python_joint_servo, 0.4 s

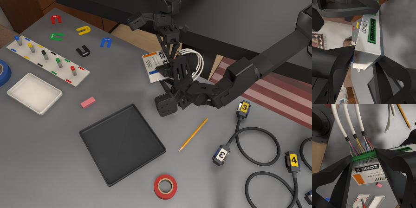R joints 60 25 97 -13 40 124, 340 -52 111, 29 21 -93, 78 52 36, 42. L joints 38 56 57 73 67 -20, 428 -46 125, -35 -84 -41, 21 35 -91, 30. Camera 857 100 689, -50 -17 -85, -38 92 4
right.servo_j([1.039, 0.430, 1.690, -0.225, 0.694, 2.169])
right.gripper.move(0.042)
left.servo_j([0.665, 0.982, 0.997, 1.266, 1.176, -0.348])
left.gripper.move(0.030)

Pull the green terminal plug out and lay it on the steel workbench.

right.servo_j([1.040, 0.430, 1.677, -0.221, 0.712, 2.206])
right.gripper.move(0.032)
left.servo_j([0.665, 0.982, 0.995, 1.270, 1.176, -0.342])
left.gripper.move(0.019)
